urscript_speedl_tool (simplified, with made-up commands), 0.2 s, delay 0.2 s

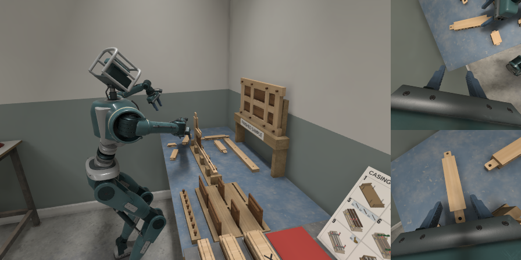R -103 632 1648, 11 79 61, 98 0 -19, 67. L -308 404 1747, 32 90 29, -40 40 -82, 50. Base. Camera 692, -1 33 94, 100 3 0

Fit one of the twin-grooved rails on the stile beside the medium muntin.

right: speedl(in_tool([-0.045, -0.009, 0.065, 0.00, 0.00, -0.03]), a=5)
right: rq_move(99)
left: speedl(in_tool([0.000, 0.000, 0.000, 0.00, 0.00, 0.00]), a=5)
left: rq_move(139)
set_base([0.000, 0.000, 0.00])
